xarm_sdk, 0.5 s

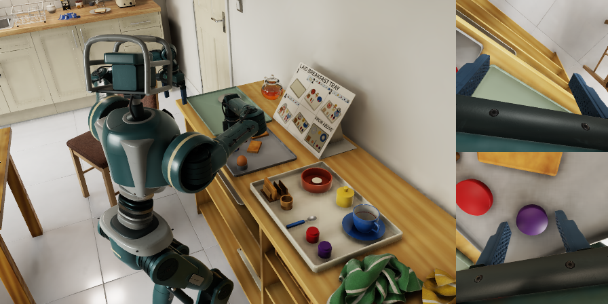R 510 74 30, 0 1 -100, -63 -77 -1, 62. L 420 332 215, 0 0 -100, -1 100 0, 110. Base. Camera -550 -1000 976, 58 61 -55, 69 -72 -6
right.set_servo_cartesian([510.4, 73.5, 30.1, -179.5, 0.5, -39.2])
right.set_gripper_position(480)
left.set_servo_cartesian([419.8, 332.2, 215.0, -179.7, 0.0, -179.4])
left.set_gripper_position(850)
base.move(0.0, 0.0, 0.0)

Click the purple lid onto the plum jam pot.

right.set_servo_cartesian([510.4, 73.6, 17.8, -179.4, 0.4, -39.2])
right.set_gripper_position(171)
left.set_servo_cartesian([419.6, 332.2, 215.1, -179.7, 0.0, -179.4])
